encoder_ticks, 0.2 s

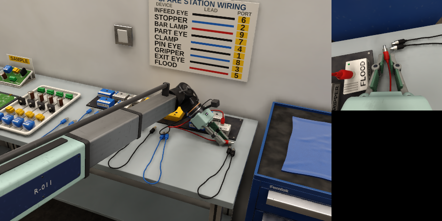R joints 7 80 212 212 -53 -85 -81, 886 -282 19, -12 -79 -60, -99 15 0, 14. Torso joints 684. Base. Camera -130 -475 753, 79 33 -52, 39 -92 1
2125,2955,212,212,1442,1079,1129,14,684,0,0,2048

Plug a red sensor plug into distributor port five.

2123,2962,211,211,1443,1074,1124,0,684,0,0,2048
